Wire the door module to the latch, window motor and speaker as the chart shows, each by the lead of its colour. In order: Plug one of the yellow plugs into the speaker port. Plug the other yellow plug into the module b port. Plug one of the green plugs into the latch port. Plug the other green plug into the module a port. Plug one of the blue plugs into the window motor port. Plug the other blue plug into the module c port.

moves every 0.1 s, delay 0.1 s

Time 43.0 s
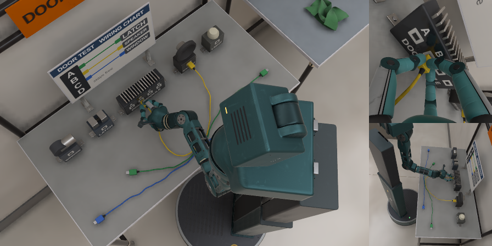C571 R455846394441538571554453570008t500482651i500500649m484509651e526806306

R492502510t499527483m532476471
R490503512t499526484i484492489m531476472
R490503511t499526484i485492489m531476472
Rt500525486i476486477m531482477
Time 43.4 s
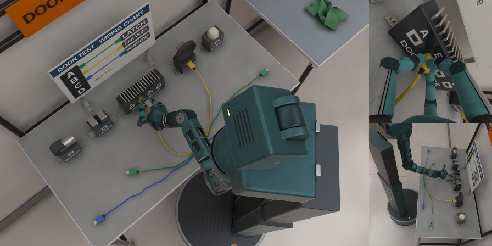C571 R453846395441538571555454570008t500482651i500500648m484509651e525806309

R495502506
R498501502
R500501500
R502500498
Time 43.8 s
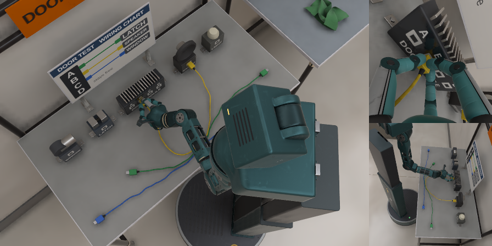C571 R454845395441538571554453570008t500482651i500500648m484509651e525806308

hold
Rt500523487i479488480m529483479
Rt500521489i481489484m526485483
Rt500522488i480489482m527484481
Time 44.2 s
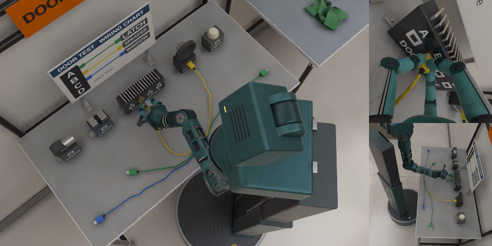C571 R454845395441538571554453570008t500482651i500500648m484509651e525806307

Rt500518491i484490486m523487486
R500500499t500506497i494497496m508495496
R499500500t500499500i501500500m499500500
R499500501t500499500i501501500
R500499500t500499500i502501500m499501500
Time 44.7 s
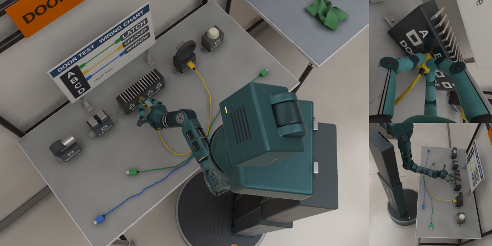C571 R454845395441538571555453570011t500480652i501500648m482510652e525806307

R505494494t500498500i502501500m499501500
R511487487t500494500i507504501m496503500
R515482482500499500500t500487500i519511503m489506500
R515481478500497500500t500483501i527515504m485509500
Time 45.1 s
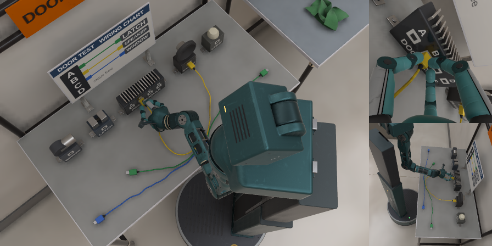C571 R456842392441539571554454570020t500476652i505503649m479512652e527806304

R513483471500493499500i523514503m489507500
R510487463500489498500t500495500i515509501m495503500
R505494458499483498500
R499501456499479498500t500501500i503502500
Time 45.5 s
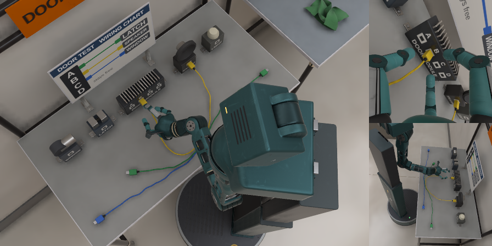C571 R461836378434540563544453576058t500462652i530517652m467519652e531805295

R496506455499477498500t500501500
R496508455499477497500
R495508456499477497500
R495509456499477497500
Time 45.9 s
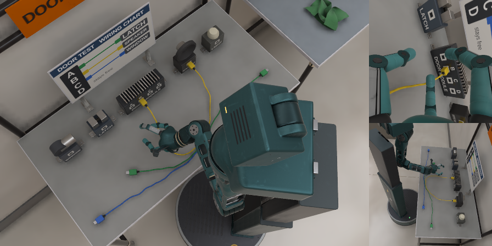C571 R459838358419544539516453587058t500463652i532518652m467519652e532804290

R495511455498476497500
R495513455498476497500
R495514457499477498500
R495516460499479498500
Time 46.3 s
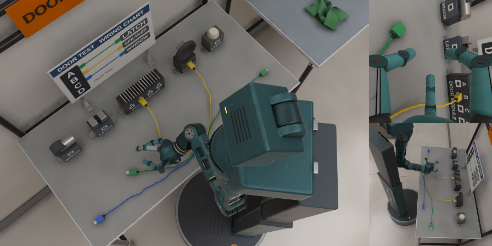C571 R456843339413548509484455588058t500463652i532518652m467519652e534804290

R496514467499483498500
R497511476499487498500
R498506487
R499502495
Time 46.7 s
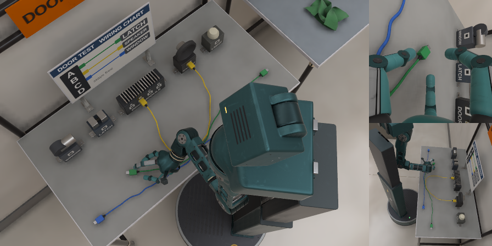C571 R455848326414550489464456582058t500463652i532518652m467519652e535805292

R500500499500499500500
hold
R500500501
hold
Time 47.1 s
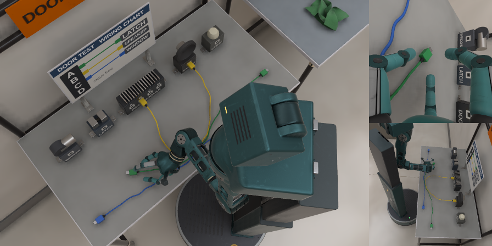C571 R455848325414550488463456582058t500463652i532518652m467519652e535805293

hold
R492502500500502500500t500505500i496498500m504498500
R484505500500503500500
R480509500499503500500m504498500
R481513500499503499500t500504500i496498500m504498500
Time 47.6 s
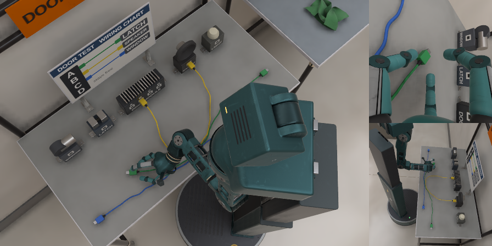C571 R450850325414550490465456583051t500467652i529517652m470517652e535805294

R486515500t500504500i496498500m504498500
R492514500t500504500m504498500
R498509500t500504500i496498500m504498500
Rt500504500i496498500m504498500
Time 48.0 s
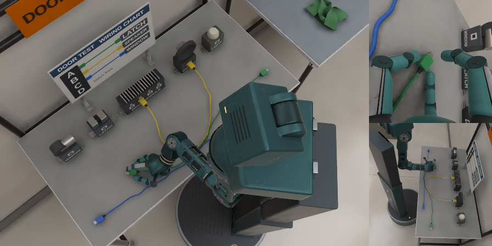C571 R445855325414550492467457584041t500472652i525515652m475515652e533805298

Rt500504500m503498500
R500500500500500500500t500504500i496498500m503498500
Rt500504500i496498500m503498500
Rt500504500m503498500
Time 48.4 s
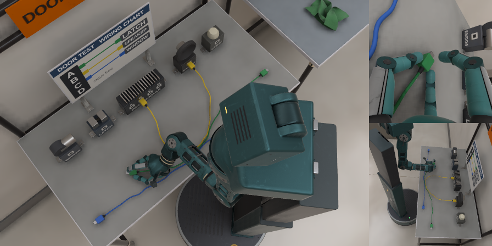C571 R445856325414550492467457584032t500477652i521512652m479512652e533805298

R500500500t500504500i496498500m503498500
Rt500504500i496498500m503498500
Rt500499500i496498500m499500500
Rt500499500i496498500
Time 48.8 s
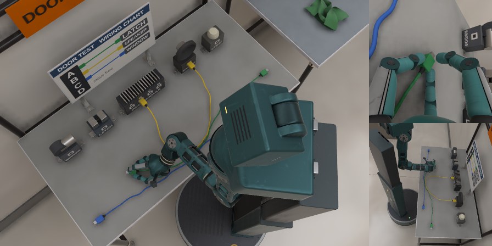C571 R445856325414550492467457584024t500480653i517510652m481511652e533805298

Ri496498500
Ri496498500
Ri496498500
Ri496498500
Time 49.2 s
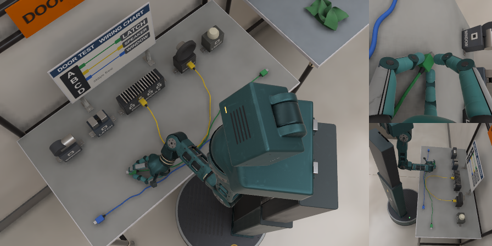C571 R445856325414550492467457584023t500479652i513507652m480512652e533805298

Ri496498500
Ri496498500
Ri496498500
Ri496497500
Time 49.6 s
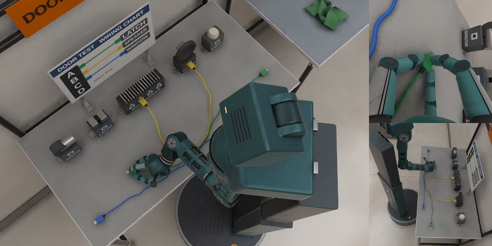C571 R445856325414550492467457584020t500479652i508505653m480512652e533805298

Rt500505498i495497497m505497498
Rt500516493i482490487m519489490
R500498500500501500500t500525486i473484475m530483480
R498487503500504501500t500527484i474485475m532481476
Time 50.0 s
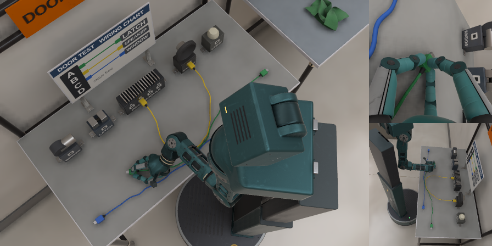C571 R445856325414550492467457584010t500482652i501501649m482510651e533805298

R495476507501508501500i476486477m531482477
R490472513501515502500t500521489i483490486m525485484
R486474517501520503500t500519490i484491487m524486485
R484481520501523503500t500522488i482489484m527484482
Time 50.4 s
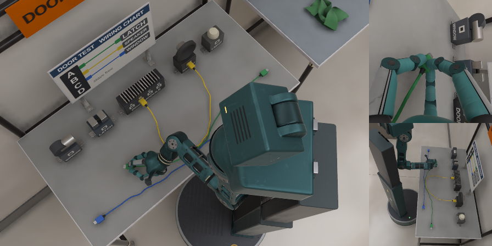C571 R442847330413549506481456588009t500483651i500500648m483510651e535805296

R483490521501524503500t500520490i484491488m524485485
R482496522501525504500t500522488i482489485m527484482
R483498522502525504500t500525485i479488481m530482478
R483499522502525503500t500526484i478487479m531481476
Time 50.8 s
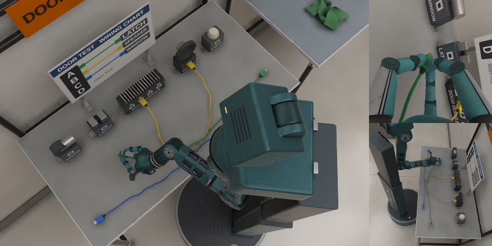C571 R435842340418545537515454588009t500483651i500500648m483510651e539805296

R482500522501524503500i478487480m531481477
R480502524501524504500m531481477
R479504526502522503500m531481476
R479507523501515502500m531481476
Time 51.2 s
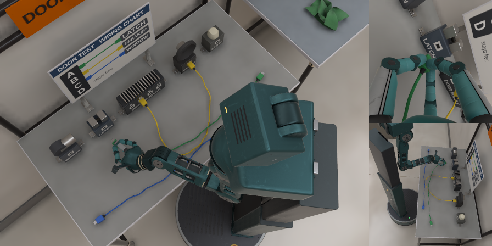C571 R428843351434540564546454576008t500483651i500500648m483510651e536805300

R483510519501508501500m531480476
R491508511i479488481m531480476
R497503504500501500500t500524486i481489484m528481479
Rt500521488i484491487m525483482
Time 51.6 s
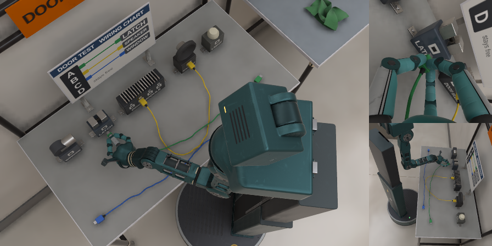C571 R422846358441538571554453570008t500483651i500500648m483510651e527806304

Rt500519490i488493491m522485486
R500500500m522484485
R498500503m522484485
R496500506501500501500m522484485
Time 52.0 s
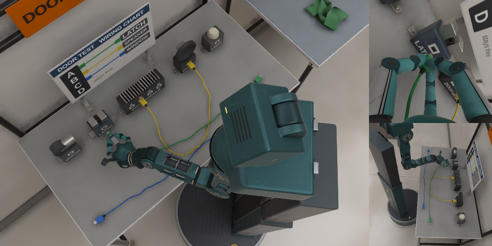C571 R423845358441538571554454570009t500482651i500500648m483510651e527806305

R495500507m522484485
R495500506501501501500t499519490m522484485
R495499505501501501500t499519490i488493492m522484485
R496500504t499519490m522483485
